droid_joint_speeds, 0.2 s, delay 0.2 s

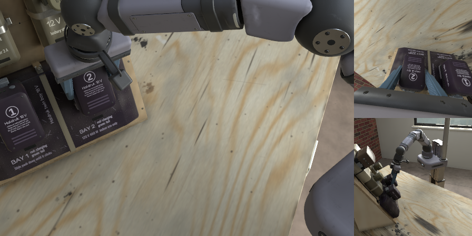R joints -39 41 64 -17 62 54, 557 317 1085, 34 -6 -94, 15 99 0, 71. Torso joints 870. Camera 41 528 1739, 44 -37 -82, -63 -78 1

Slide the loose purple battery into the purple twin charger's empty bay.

[-0.02, 0.08, -0.03, 0.04, 0.04, 0.00, 0.52, -0.001]
